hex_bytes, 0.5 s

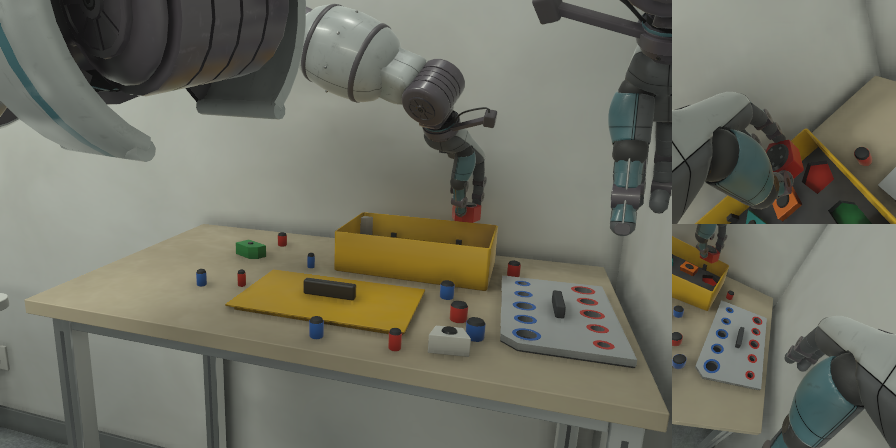R 309 114 544, 0 100 0, 58 0 81, 119, tips 21 -14 152, 30 130 154, 6 130 155. L 246 224 1018, 2 100 5, -54 5 -84, 11, tips 21 -55 150, 30 -118 154, 9 -55 93. Base. Camera 351, 0 25 97, 100 -2 0

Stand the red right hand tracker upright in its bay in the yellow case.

8008008008008008000008008008008008008008008008008BB7BD850801817827FFF800800800800800800800800800800800800
